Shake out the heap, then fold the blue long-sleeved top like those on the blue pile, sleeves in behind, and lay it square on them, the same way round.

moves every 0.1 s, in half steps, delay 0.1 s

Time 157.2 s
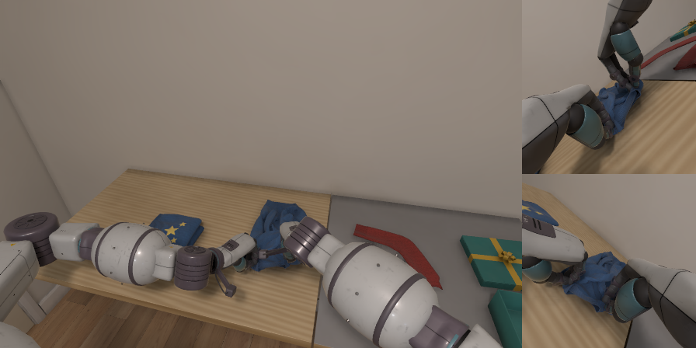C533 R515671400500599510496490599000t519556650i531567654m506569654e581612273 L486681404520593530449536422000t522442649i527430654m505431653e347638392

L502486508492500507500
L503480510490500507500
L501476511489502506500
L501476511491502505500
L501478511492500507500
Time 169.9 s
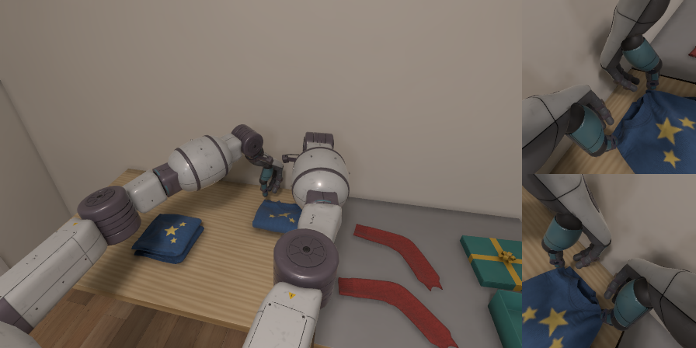C533 R534667469501598482499518598024t521536653i530580654m506580654e518612342 L502667478490599489435485426024t521464653i530420655m506420654e402618393

R502482499501514502500t500499500i500501500m500501500e514482492 L490480499505528488500t500501500i500499500m500499500
R503486496500516500500t500495500i500504500m500504500 L486484496504532486500t500504500i500496500m500496500
R502486495500516500500t500499500i500501500m500501500 L485486494504532486500t500501500i500499500m500499500
R502488495500516500500t501496500i500504500m500504500 L485486492505532488500t500504500i500496500m500496500
R503488496500516500500t501499500i500501500m500501500 L486484492504532486500t501501500i500499500m500499500
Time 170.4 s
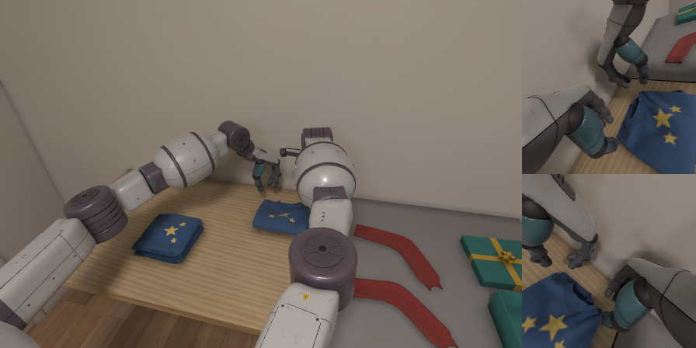C533 R534662468498599483511517598033t521531653i530584654m506585654e524608339 L499661477497600495418495443032t521468653i530416655m506416654e392620395

R502488495500514500500t500495500i500504500m500504500 L483486489504532486500t501504500i500496500m500496500
R499488494498516501500t500499500i500501500m500501500 L483490489504532486500t500501500i500499500m500499500
R499490494498516501500t500496500i500504500m500504500 L483490489503532489500t500504500i500496500m500496500
R500492496500516500500t500499500i500501500m500501500 L483492486503532489500t500501500i500499500m500499500
R502494495500516500500t500496500i500504500m500504500 L484492488504532486500t500504500i500496500m500496500e480512502
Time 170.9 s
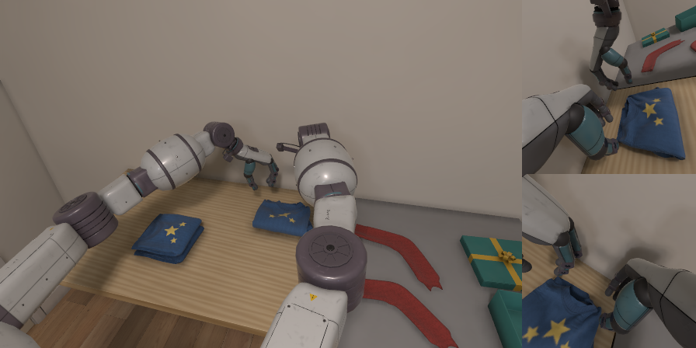C533 R534659467495598483526518595039t521528653i530588654m506588654e527605337 L495658475508600499405508471038t521471653i530412655m506412655e384626395

R501494493500516500500t500499500i500501500m500501500 L484494488504532486500t500501500i500499500m500499500
R499494494500514500500t500496500i500504500m500504500 L487496489503532489500t500505500i500497500m500497500
R500496496500514500500t500494500i500506500m500506500 L490498490503532489500t500507500i500494500m500494500
L494500494502520492500
R500502500
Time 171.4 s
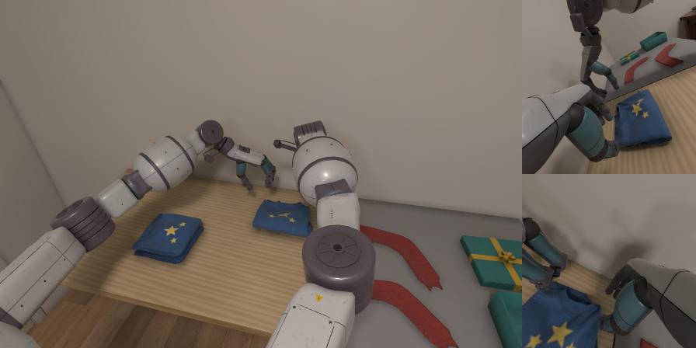C533 R534657465493598484539517590049t521524653i530593655m506593654e530603335 L492656471520598500402520501048t521476653i530408655m506408655e381630395

hold
hold
R496504502502500499500 L504506500498502501500t500499500i500501500m500501500
R493508504m500499500e500498500 L509514500498506501500i500502500m500502500
R492514507502500499500e496498502 L512522498500508500500
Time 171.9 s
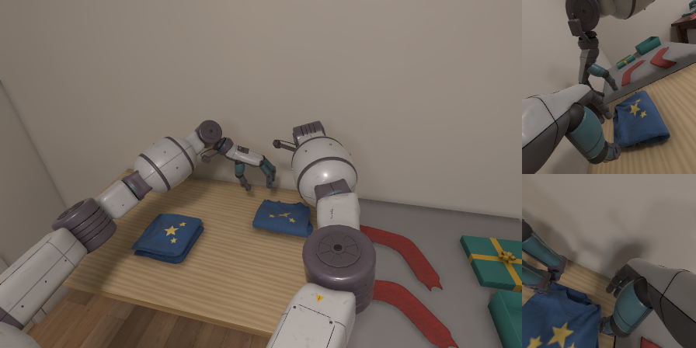C533 R534657465493599485540517590056t521520653i530596655m506597654e530603335 L492656471521598499402521505056t521480653i530404655m506404655e382630395

R492516507502500499500 L512524501500508500500t500498500i500502500m500502500
R490516507504500498500 L512524501500508500500t500497500i500502500
R490518507 L513526500500506500500t501493499i500504499m500502499
R492520507502500499500 L512526498500506500500t501500500i500501500m500501500
R491522505502500499500t500501500 L511526499501508497500t500496500i500504500m500502500
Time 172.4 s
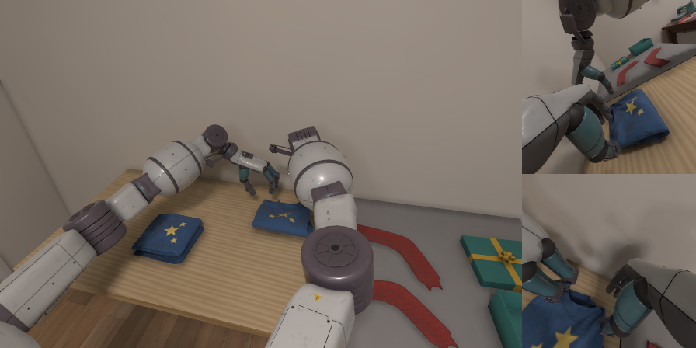C533 R532662467494599487541514590056t521520653i530596655m506596654e529604336 L495662471521598497403521512049t521476653i530407655m506406654e389632394

R495522503504500498500i500499500 L507524501501508497500t500501500i500501500m500501500
R496520502 L506524499500506500500t500498500i500502500
R498520501 L504522500t500501500i500499500m500501500
R498524501 L503522501
R498526501 L500522500
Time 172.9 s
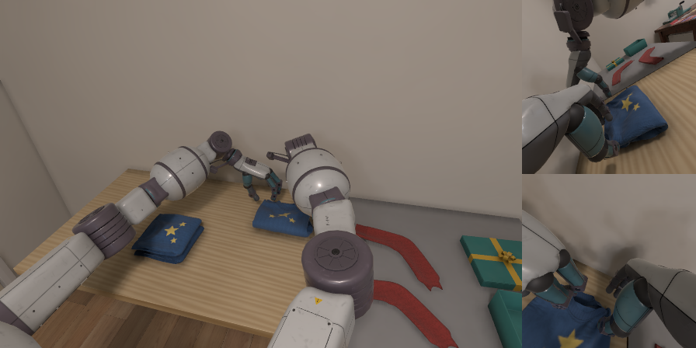C533 R531667468495599488541513591055t521520653i530596655m506596654e530607336 L497669471522597496404522517045t522474653i530410655m506408654e394633393

R498528501 L502522499
R500526500 L502520499
R500526500 L502518499
R502524499 L500518500
R500524500e501508497 L500518500
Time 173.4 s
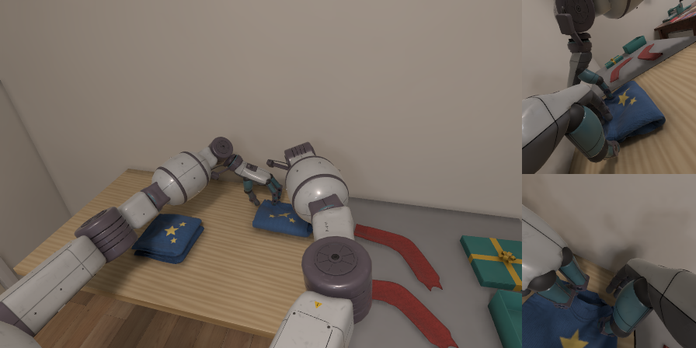C533 R530675468495599488541513590055t521520653i530596655m506596654e530611336 L498675471522597496404522517046t522475653i530409655m506409654e395636393

R500522500e501506497 L500518500
R500518500e498502501 L500516500
R500510500e498502501 L500510500
hold
hold
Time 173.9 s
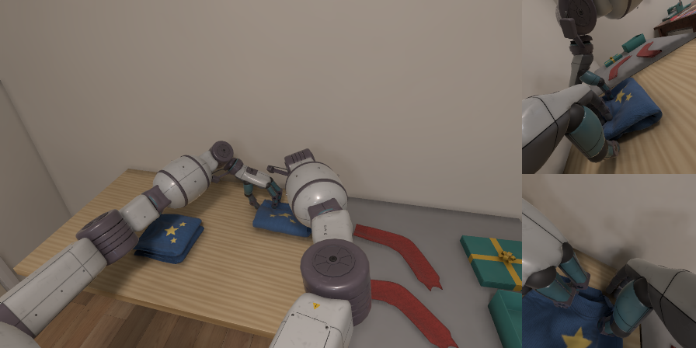C533 R530679468495599488541513590055t521520653i530596655m506596654e530612336 L498678471522597496404522517046t522475653i530409655m506409654e395638392

R501502502t501500500
hold
hold
Lt500501500
hold
hold
Rt500501500
Lt500502501
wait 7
Lt500502500
hold
hold
R500502500t500502500i500499500m500499500 Lt500499500i500502500m500501500
R499504498498500501500t500504500i500498500 L503506501499500498500t500496500
R499504498t501516498i500490499m500495499 L504508500t501485497i500510498m500505499
R499504498498500501500t500502500i500497500m500497500 L504508500t502477495i500514497m500507498
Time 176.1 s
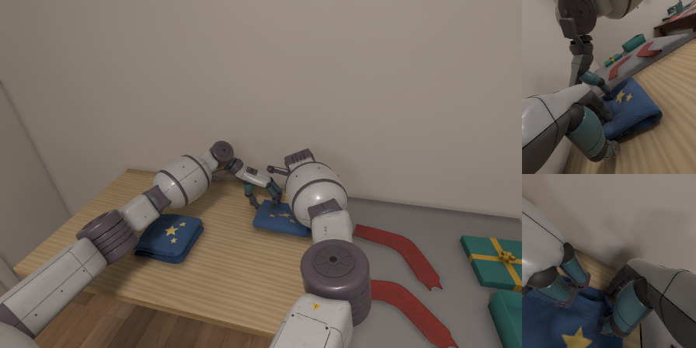C533 R530679468495599488541513590053t522521653i530595655m506595654e530613336 L498678470522597496404522517044t521475653i530410655m506409654e396638392

R498502496496500502500t500503500i500496500m500495500 L504506500501500497500t503470491i500520495m500511497
R498502496t499501501i500497501m500496501 L504502500t503472490i500519494m500512497
R498504496498500501500i500496500m500496500 L504502500499500498500t502480493i500515496m500510498
R498504496496500502500t499503500i500495500m500495500 L504502500499500498500t501485495i499513496m500508499
R498504496t500504500i500496500m500495500 L504502500i499514496
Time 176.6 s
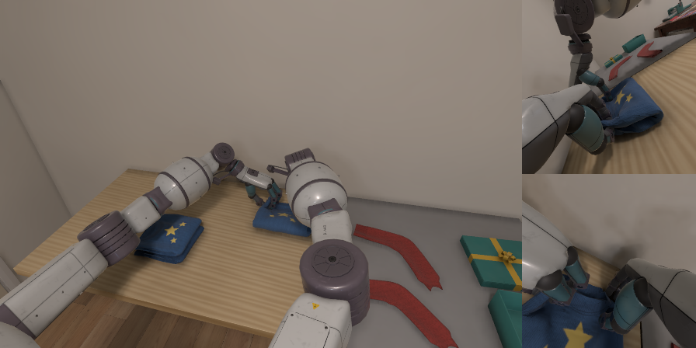C533 R530680467494599486540515590038t522529653i530587655m506589655e529613336 L499679470524597496404524517003t524447647i530426651m506423651e396639392

R498504496496500502500t501511497i500493498m500497499 L504502500499500498500t501487495m501506499
R499504494t502525493i500484496m500493498 L504502500t501489496i500514496
R500504496498500501500t504537487i499476492m501488496 L504504500t500490497i500513496m500505499
R501502497497500499500t503530489 L504504500501500497500
R499502498496500502500t502520492i500486495m500491497 L504504500t501485495i500516495m500506499
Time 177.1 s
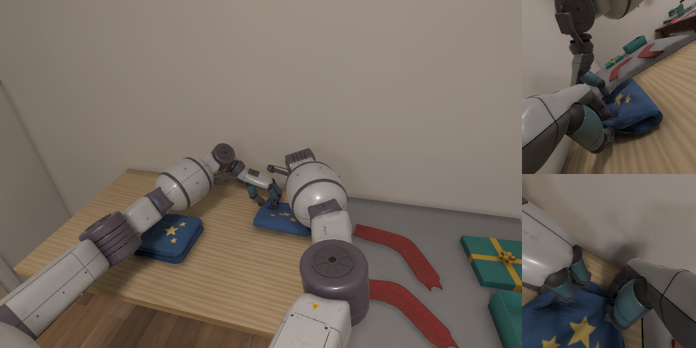C533 R529680465492598483540518590004t523551648i530572651m506579653e529613336 L500679470525597495405525517001t524448649i530426653m506426652e397639391

R498502496496500502500t503520491i500484494m500494498 L503504501t501481492i500519493m501508498
Rt503521491i500483494m500495499 L504504500t502478490i499521492m501509497
R499504498498500501500i499481493m500495499 L504504500499500498500t502476489i499523491m500509496
R499504498496500502500t503522490i499480493m500495499 Lm500509496
Rt503523490i500479493m500494499 L502506499t502475488
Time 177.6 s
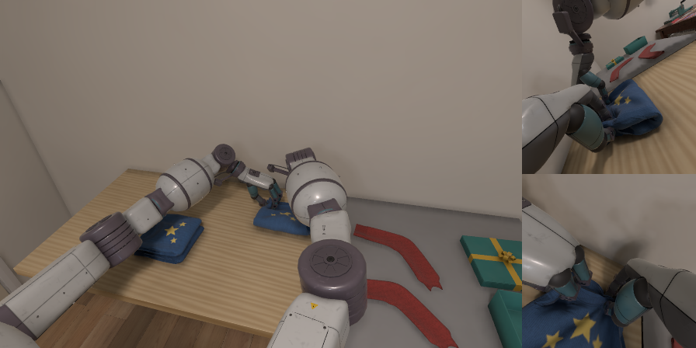C533 R529680465491598481540521589000t523553649i530573652m506571651e528613337 L501679470527596495405527517000t524447649i530426654m506428653e398639391

R500504500496500500500i500479492 Li498524490m501509496
Rt504525488i500478491m500494498 Lt501474488
R499504498496500502500t503526488i499477491m500493498
Li500525490m500509496
L501504502
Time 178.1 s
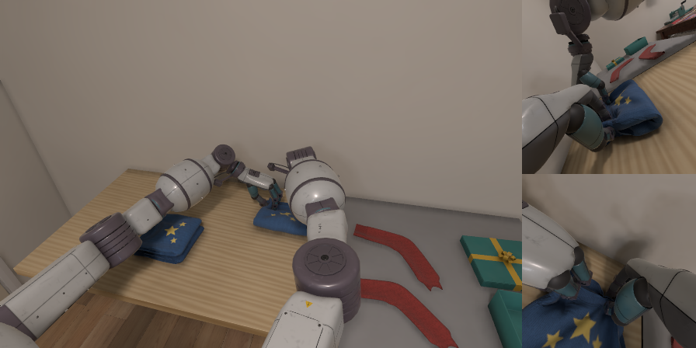C533 R529680464490597478540524588000t522553649i530571653m506569652e526614338 L501680470527596495405527517000t523447650i528426654m506429653e397640391

R499504503t503527487i497477490m501493497 Lm500510496
Rm501493497 Li500526489
Rt503527487 Lt503473487
hold
Rt504528487i492480491m501492497
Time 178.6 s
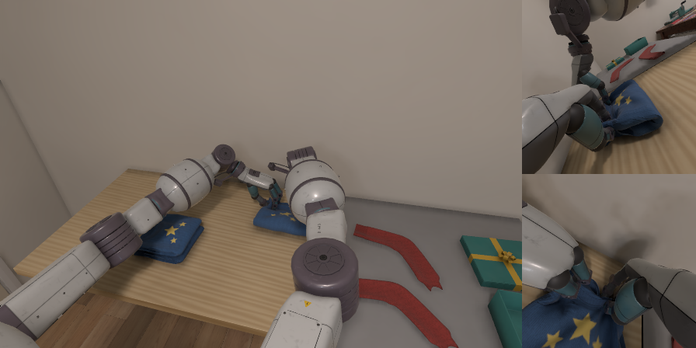C533 R529680464490597478540524588000t522554650i537568653m506568652e526614338 L502679470527596495405527517000t523447650i527426654m505430653e398640391

hold
hold
R500504500i497476490
Rt506528486i498475489m501490495
R502502499502500499500 L500502500
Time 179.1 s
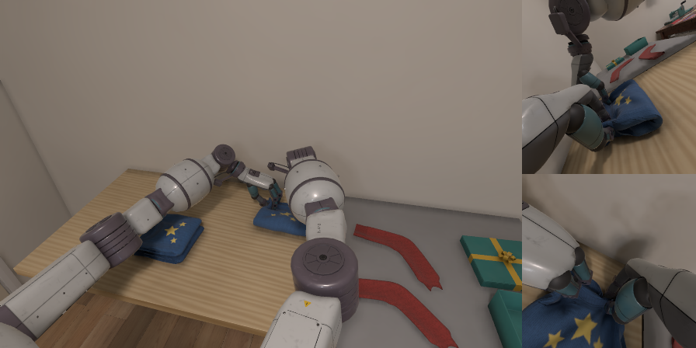C533 R528680464490597478540524588000t519554650i530570654m506569653e526614338 L501679470527596495405527517000t522447650i527426654m505430653e398640391

R502494499504500498500t506529486 L500496500
R501486497505500497500 L499488498502500504500
R500480496507500496500i493478490 L500482496500500504500
R499476494507500496500m500489495 L500478496500500504500e496480505
R499474494507500496500t505529486 L500476496
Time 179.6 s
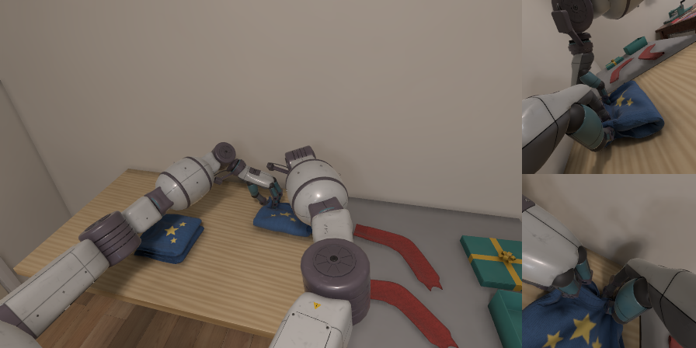C533 R528678464492598482540520589000t521554650i536567654m507569653e531612335 L501677469525597496405526517000t522447650i527426654m505430653e397639392

R501474493506500499500i492481490 L498474496502500504500
R499476494506500499500t505530486 L498476496500500504500
R499478494507500496500 L499476498
R499480494507500496500i491482491e518480488 L501482497499500503500
R500486496e510480490 L499488498
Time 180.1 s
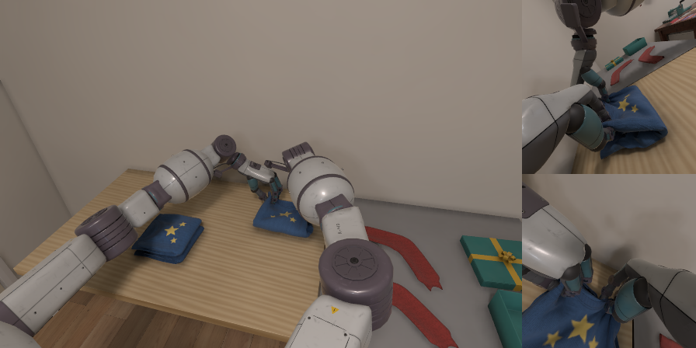C533 R528671462495599488541513590000t520555651i538564653m506570654e537607331 L501671468522597496404522517000t522447650i527426654m505430653e396634393

R500492500503500501500t506529485m501488494e506494494 L499494498501500502500
Ri491481491e502500499
R500504500
Ri493479490m501487495
Rt510529486i500475488
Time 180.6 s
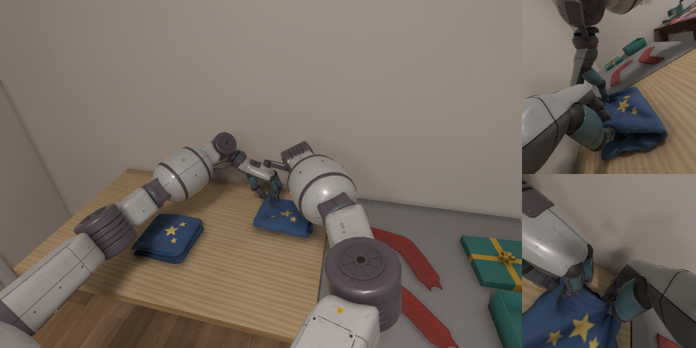C533 R528669462495599491541510591000t515555650i529568655m505572654e539605329 L501669468521598497404521517000t522447650i527426654m505430653e395633393

hold
hold
Rt509530485
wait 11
R502506504 L501506502499500503500
R503512505498500501500 L500514504500500504500
R504518507 L501520506501500506500
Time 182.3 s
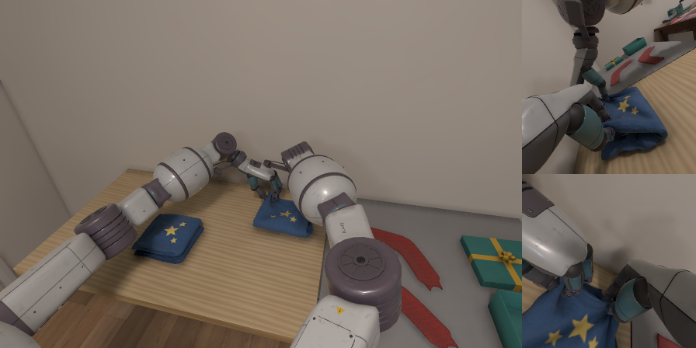C533 R528670462495599491541510591000t516555650i531567654m506572655e538605330 L501669468520598496404520517000t522447650i527426654m505430653e396633393

R505520509498500501500 L498522508
R505518509497500499500 L499518507502500504500
R504516507497500499500 L499518507503500505500
R502512508498500501500 L498514505501500506500
R506510506498500501500t509530486i497477489 L497508504t503475489i502524491
